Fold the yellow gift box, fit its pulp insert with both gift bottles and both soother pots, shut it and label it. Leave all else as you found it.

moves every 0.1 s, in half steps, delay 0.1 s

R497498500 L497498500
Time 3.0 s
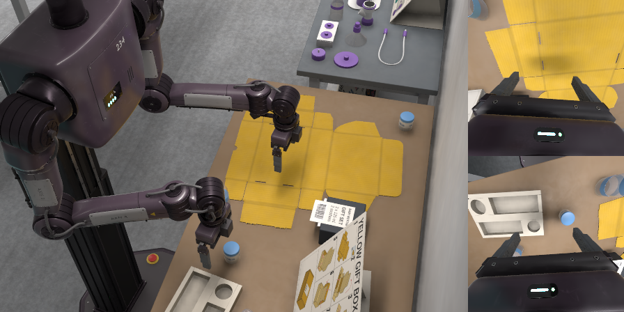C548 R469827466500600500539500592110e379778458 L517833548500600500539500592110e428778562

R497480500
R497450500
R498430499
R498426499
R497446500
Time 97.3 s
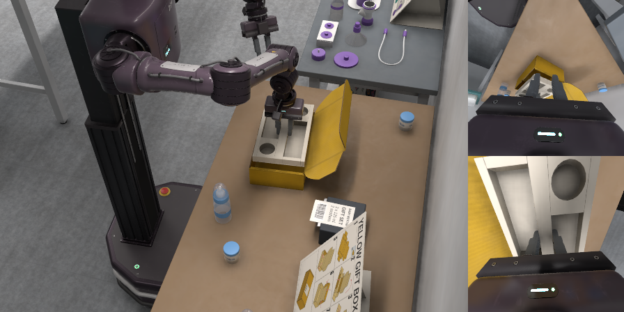C548 R518838576501600500402501521024e482736519 L506818640514588454594502533024e446742726

R497500500
R497500497
hold
hold
hold
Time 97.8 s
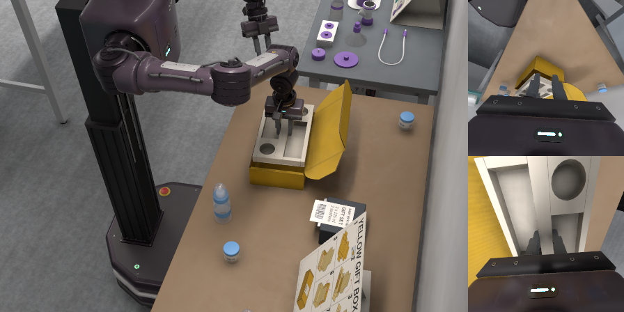C548 R518838576501600500402501521024e482736519 L506818640514588454594502533024e446742726

hold
R496508499
R496518499500502503500
R496524499
R497528497500500500500
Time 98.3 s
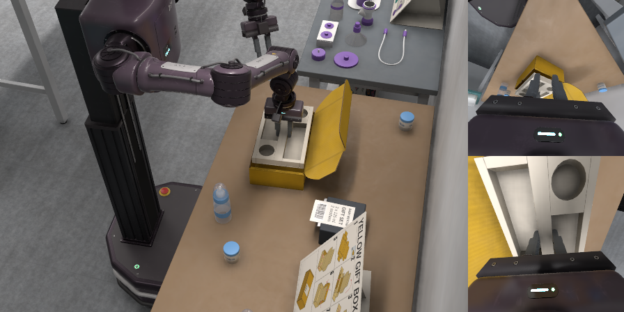C548 R518841576500600500402500521024e482737520 L506818640514588454594502533024e446742726

R497538497
R498546499
R497556500
R497562500
R497552497
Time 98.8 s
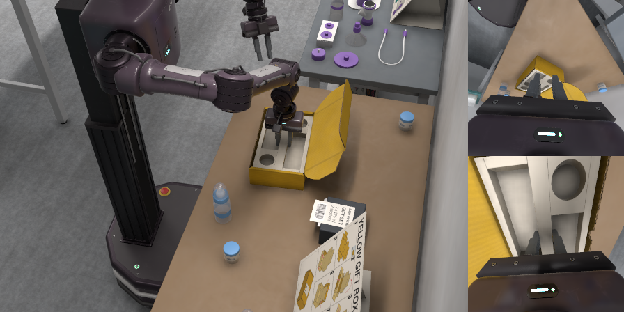C548 R518853576499600500402499521024e483745522 L506818640514588454594502533024e446742726

R497536497
R497518500
R497504500
hold
hold
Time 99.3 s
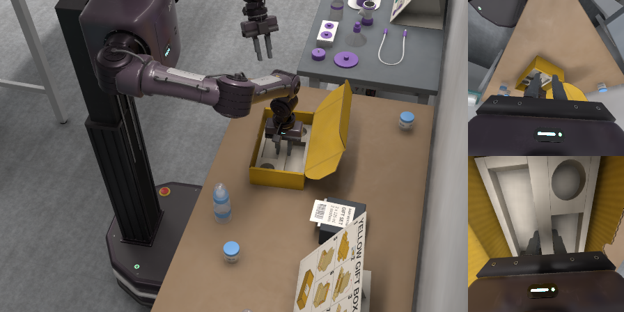C548 R518861576500600500402500521024e483751524 L506818640514588454594502533024e446742726

R497500497500500500520
Re503496508
hold
hold
hold
hold
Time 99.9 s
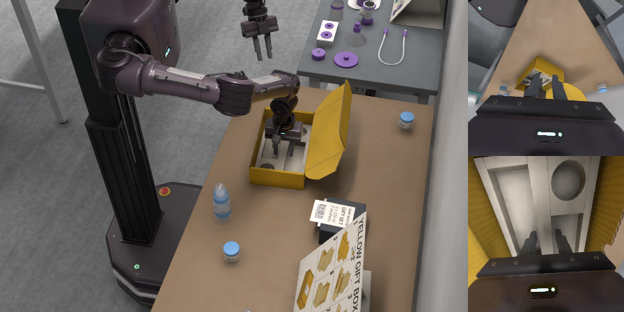C548 R518862576500600500402500521044e483750525 L506818640514588454594502533024e446742726

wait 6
R497498497
hold
hold
R498498499
hold
R498492499
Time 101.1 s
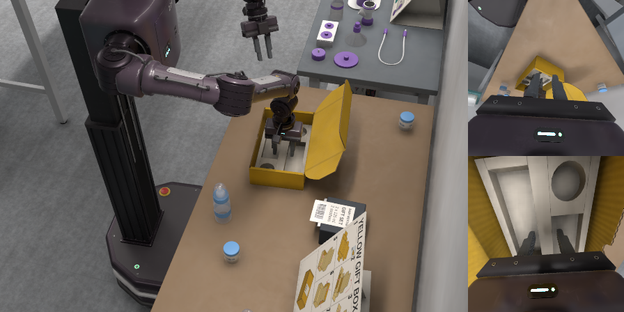C548 R518861575500600500402500521044e483750524 L506818640514588454594502533024e446742726

R498454499
R497414497
R497396497
R495398493e493440481
R486408474499504502500e485442466 Le506496500
